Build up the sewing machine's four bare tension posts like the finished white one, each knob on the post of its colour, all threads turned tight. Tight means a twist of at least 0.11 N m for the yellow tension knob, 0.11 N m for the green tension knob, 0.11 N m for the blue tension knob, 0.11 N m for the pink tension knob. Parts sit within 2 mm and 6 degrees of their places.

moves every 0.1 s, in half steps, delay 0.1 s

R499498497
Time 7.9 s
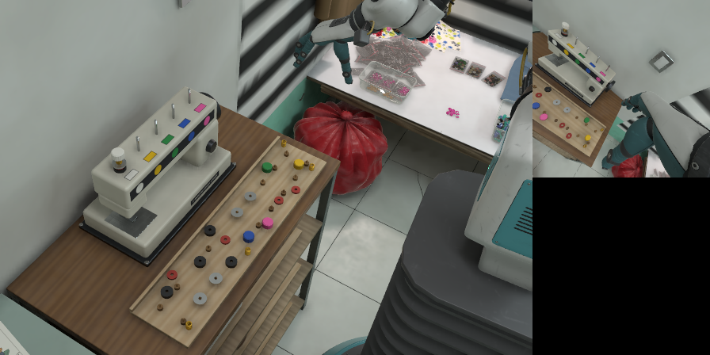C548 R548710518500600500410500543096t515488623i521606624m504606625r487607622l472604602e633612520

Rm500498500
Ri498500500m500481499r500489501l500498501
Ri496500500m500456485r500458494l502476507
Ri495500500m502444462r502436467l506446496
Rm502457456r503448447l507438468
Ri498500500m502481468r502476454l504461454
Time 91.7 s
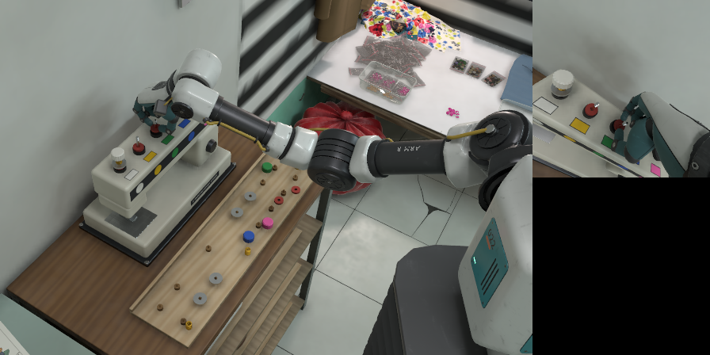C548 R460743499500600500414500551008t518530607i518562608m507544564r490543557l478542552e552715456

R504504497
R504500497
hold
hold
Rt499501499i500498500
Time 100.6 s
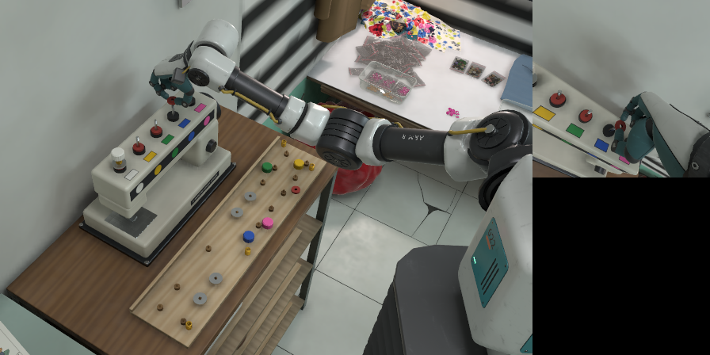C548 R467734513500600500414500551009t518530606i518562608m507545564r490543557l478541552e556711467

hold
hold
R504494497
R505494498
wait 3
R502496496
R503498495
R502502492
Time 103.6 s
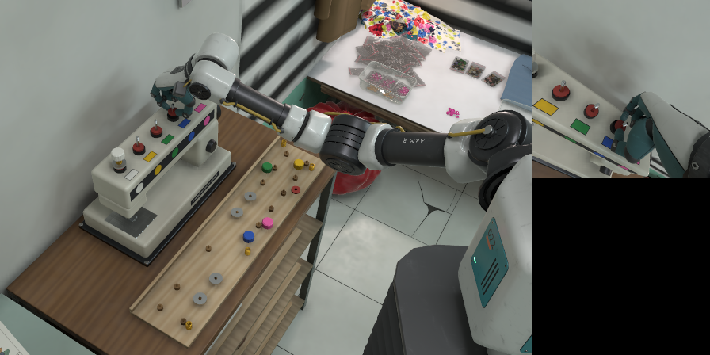C548 R467742512500600500414500551009t518530606i518562608m507545564r490543557l478541552e558714466

R504508497
R504504497
R503500499
hold
hold
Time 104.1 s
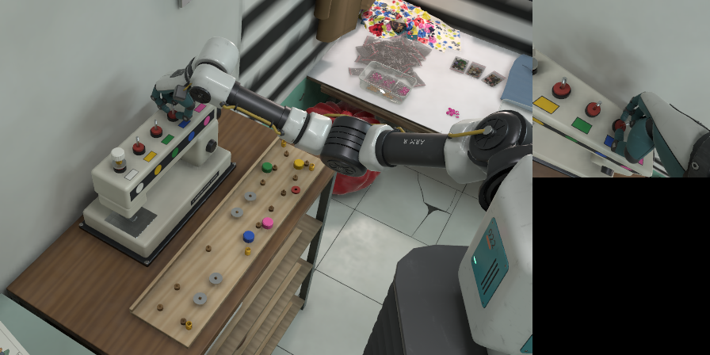C548 R467744512500600500414500551009t518530606i518562608m507545564r490543557l478541552e559715466

Rt500501499i501497499
Rt500500501i500499500
Rt500498500i500502500
Rt499495500i499505500
Rt499494501i499506500
Rt499497500i499505500m500500502r500499501l500500501
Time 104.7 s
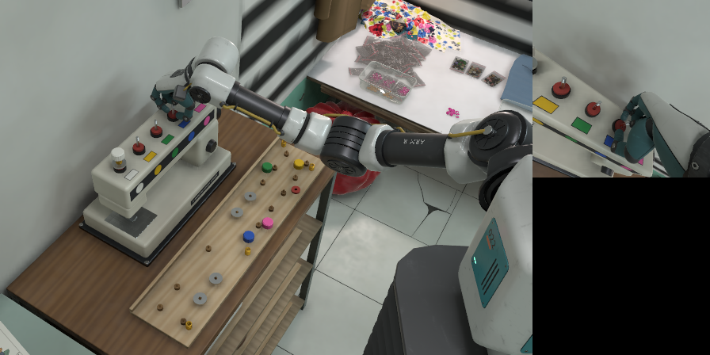C548 R467745512500600499414500551013t517527606i518565608m507545564r490543557l478541552e559715465

hold
Rt500501499
R502486496
R504472497
R510456494
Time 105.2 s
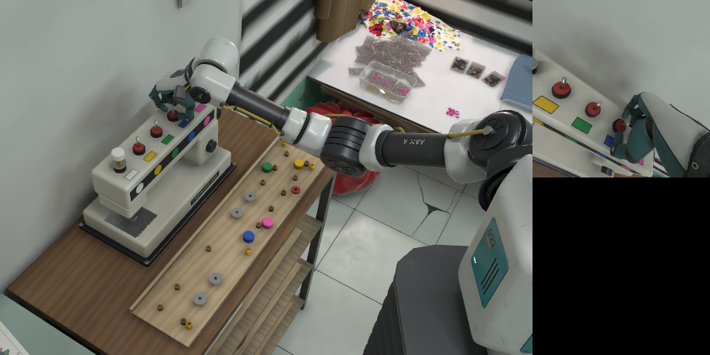C548 R467744512500600500414500551017t517525606i517568608m507545566r490542558l478541553e559715466

R522444489501500498500m500499502r500500502l500500501
R545446478501510498500m500499505l501499504
R576462467500530500500m500500505
R603488463500546500500m500500505r500500502l500500503
R613506464500554500500m500500504l500500502
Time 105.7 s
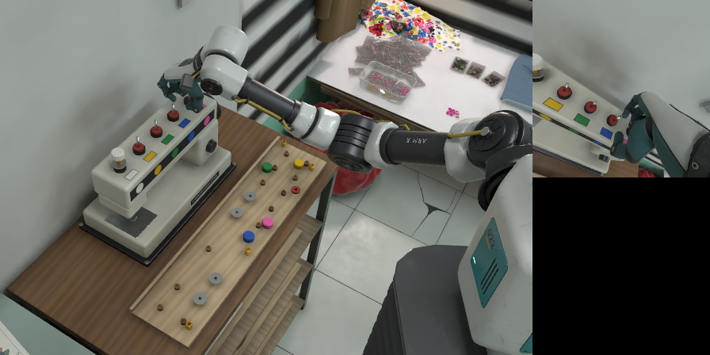C548 R475734509500600500418500557016t517525606i517568608m507544570r490542560l478540556e565717469

R616520472500556500500r500500502
R615532479498556499500r500500502
R614540485498556499500l501500501
R612544493499556497500r500500502
R607550497499556497500l500499501
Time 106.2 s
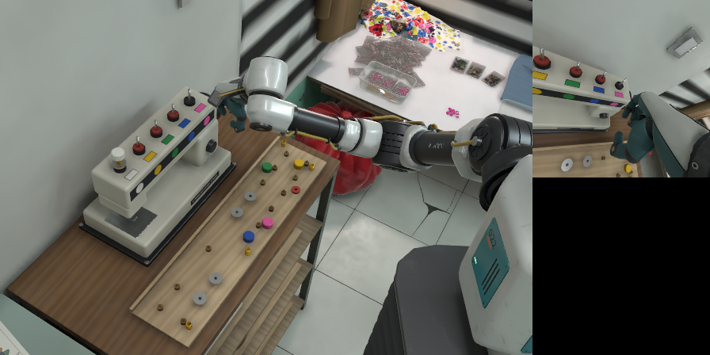C548 R501739503499600500451499587016t517525606i517568608m507544574r490542563l478540558e588724477

R604558500499558497500r500500502l500499501
R598566502498558499500r500499501
R593574503500556500500r500499501
R585580506500554500500r500499501
R576588506499556497500
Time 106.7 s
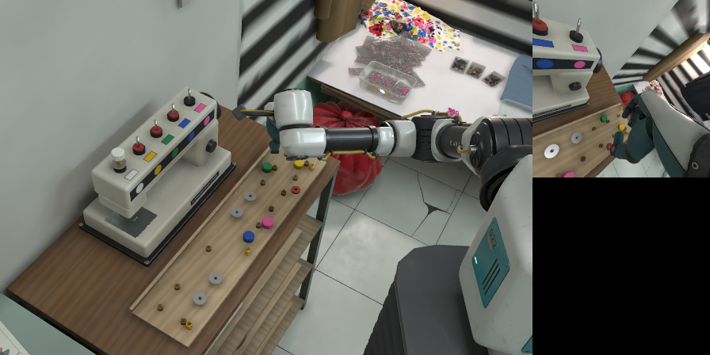C548 R525754504499600500495500600016t517525606i517568608m507544574r490541565l478539560e607722482

R565596505499556497500
R553602503501556498500
R539600502500550500500
R525592500500538500500
R513576500500524500500
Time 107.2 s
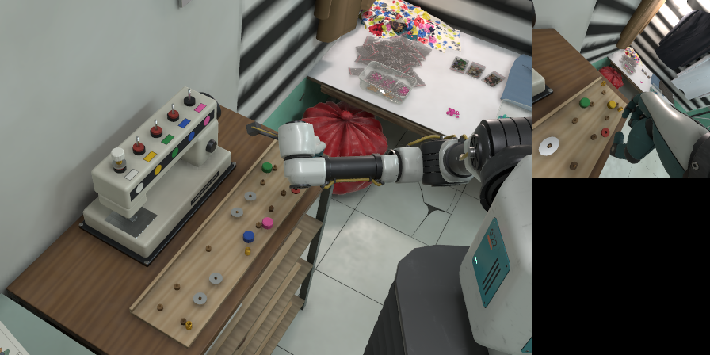C548 R540777505500600500539500592016t517525606i517568608m507544574r490540566l479539560e611732471

R507558499500512500500
R503538499
R501524498
R501512498
hold
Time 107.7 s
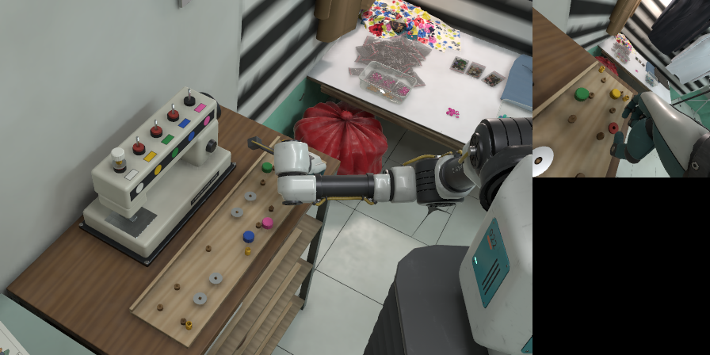C548 R542791506500600500550500587016t517525606i517568608m507544574r490540566l479539560e609737464

hold
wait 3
R498496499
R496498498
hold
hold
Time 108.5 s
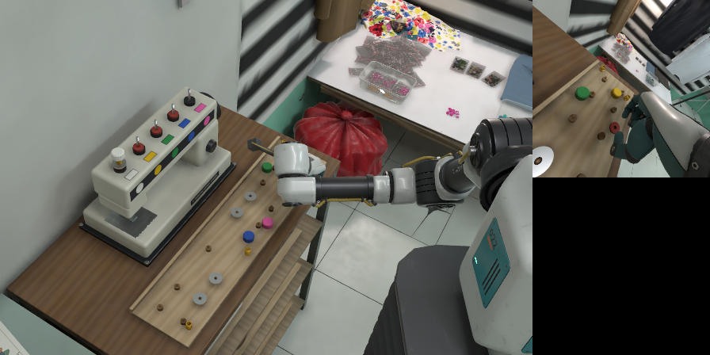C548 R542792506500600500549500587016t517525606i517568608m507544574r490540566l479539560e608737464

hold
R500504500
R500512500
R500520500501500498500
R501520498
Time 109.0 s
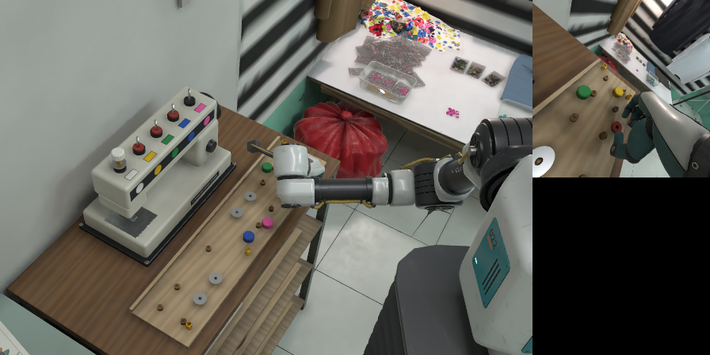C548 R542794506500600500549500587016t517525606i517568608m507544574r490540566l479539560e608738463

R499514497
R499508497t501505500i501495500
R498504499
Ri501495500
Rt500502500i500495500
